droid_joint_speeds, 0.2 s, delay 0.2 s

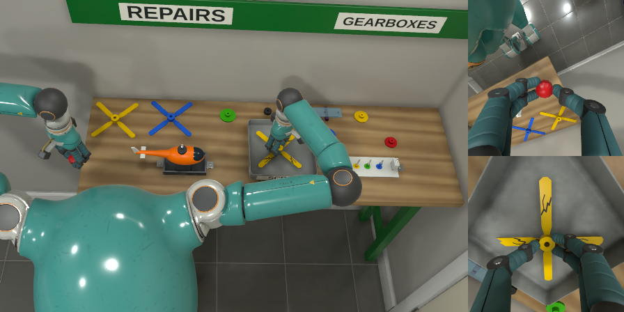R joints 131 122 -104 118 98 -82 -111, 386 -477 26, 1 -3 -100, -68 74 -3, 17, tips 0 -18 145, 12 17 146, -12 16 146. L joints 154 73 -77 138 -48 86 153, 280 115 176, 0 0 -100, 57 82 0, 17, tips 0 17 144, 12 -17 146, -12 -18 146. Torso joints 323. Base. Camera -440 -170 1342, 51 -10 -85, -9 -99 7

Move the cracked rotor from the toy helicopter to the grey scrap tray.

[0.01, 0.00, 0.02, -0.01, 0.01, -0.03, -0.01, 0.86, 0.000, -0.045, 0.011, 0.000, 0.030, 0.010, 0.000, 0.030, 0.008, 0.00, 0.00, 0.00, 0.00, 0.00, 0.00, 0.00, 0.98, 0.000, 0.000, 0.000, 0.000, 0.000, 0.000, 0.000, 0.000, 0.000, 0.000, 0.000, 0.000, 0.00]
